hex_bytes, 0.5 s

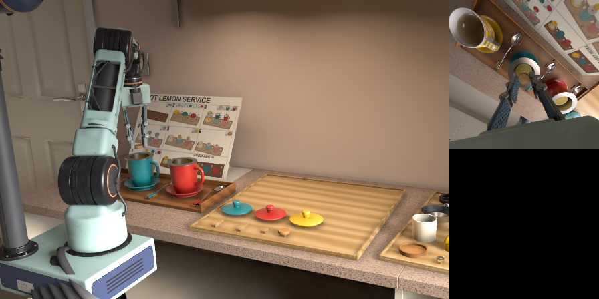R -304 446 1773, 0 100 -1, 92 0 39, 29. Base. Camera 1411, -2 27 96, 100 6 0

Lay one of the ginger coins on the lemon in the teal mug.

807800909800800800CF1800800800
